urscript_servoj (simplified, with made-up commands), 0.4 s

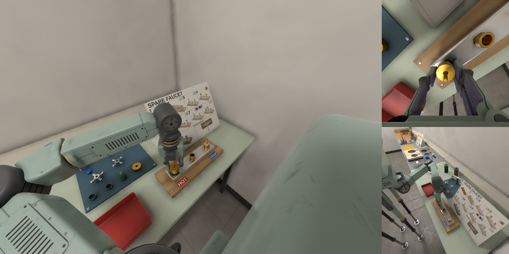R joints -28 97 74 132 74 97 -67, 491 -215 76, 0 0 -100, -63 -78 0, 37. Torso joints 602. Base. Camera 219 -58 535, 57 -53 -63, -68 -74 0
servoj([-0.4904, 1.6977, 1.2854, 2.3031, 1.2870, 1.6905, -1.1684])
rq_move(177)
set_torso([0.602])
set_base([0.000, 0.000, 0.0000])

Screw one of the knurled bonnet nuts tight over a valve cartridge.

servoj([-0.4851, 1.6932, 1.2909, 2.3025, 1.2903, 1.6985, -0.3030])
rq_move(195)
set_base([0.000, 0.000, 0.0002])
